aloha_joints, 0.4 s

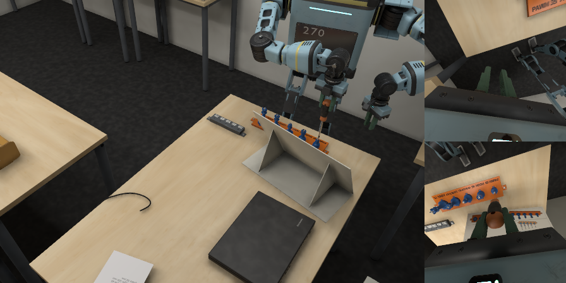R joints 91 -2 -78 83 73 -99 98, 426 87 981, 0 1 -100, 28 96 1, 31. L joints 92 64 -105 128 -112 73 24, 328 277 865, 0 0 -100, -71 -71 1, 21. Torso joints 482. Base. Camera 1688 98 1898, -67 -27 -69, -37 93 0
[1.601, 1.117, -1.829, 2.242, -1.960, 1.271, 0.413, 0.19, 1.582, -0.030, -1.360, 1.451, 1.282, -1.736, 1.714, 0.28, 0.482, 0.000, 0.000, 0.000]

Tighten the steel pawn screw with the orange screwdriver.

[1.598, 1.115, -1.830, 2.239, -1.961, 1.268, 0.412, 0.19, 1.630, -0.038, -1.424, 1.433, 1.342, -1.681, 0.806, 0.00, 0.483, 0.000, 0.000, 0.000]
